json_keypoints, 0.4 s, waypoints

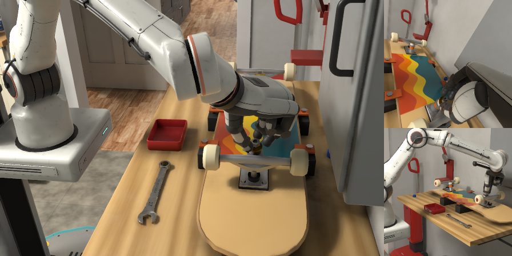R 642 -199 142, 3 26 -97, 73 65 20, 17, tips 22 47 176, 34 84 178, 8 86 178, -14 61 80, -31 59 72. Base. Camera 647 -903 573, -16 85 -50, 99 16 -4
{"arm": {"points": [638.5, -230.1, 258.4, 628.8, -211.2, 138.9, 655.6, -187.4, 146.1], "thumb": [21.8, 47.2, 175.6], "index": [34.4, 84.0, 177.8], "middle": [8.1, 86.0, 177.6], "ring": [-14.1, 60.7, 79.5], "little": [-31.1, 59.2, 71.9]}, "base": [0.0, 0.0, 0.000]}

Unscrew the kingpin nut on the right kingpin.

{"arm": {"points": [634.5, -224.0, 260.0, 622.9, -199.5, 141.6, 659.9, -195.7, 144.7], "thumb": [21.9, 47.4, 176.5], "index": [34.4, 86.1, 177.8], "middle": [8.1, 86.6, 177.5], "ring": [-14.1, 60.7, 83.5], "little": [-30.1, 57.2, 76.9]}, "base": [-0.1, 0.0, 0.000]}
